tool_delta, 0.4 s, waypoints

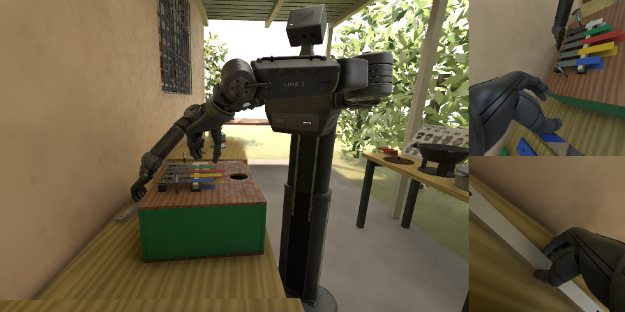R -424 474 966, 21 98 -2, -97 21 11, 21, tips 14 20 104, 18 54 105, 3 53 105, -11 52 102, -23 50 92. L -67 143 538, 0 100 0, 83 0 -56, 41, tips 13 -12 104, 20 -66 105, 6 -65 105, -8 -34 55, -18 -32 50. Base. Camera 1318, 0 25 97, 100 -2 0

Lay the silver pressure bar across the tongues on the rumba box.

R501494468500500500485t501526491i499486495m500492497r501495498l500500500 L500500500500500500501t500500500i500500500m499500501l500500500 B500500500
